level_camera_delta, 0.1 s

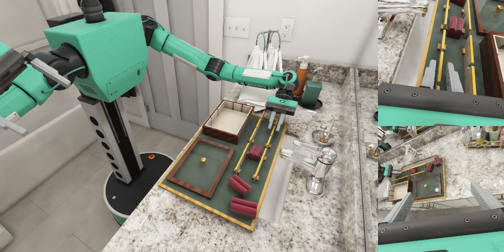R -294 195 328, 75 65 -12, -40 31 -86, 110. L 302 544 626, -41 59 -70, -87 0 50, 20. Base. Camera 599, -4 63 77, 100 7 0

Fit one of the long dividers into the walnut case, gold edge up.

R500500500500500500500 L500504500500500500500 B500500500
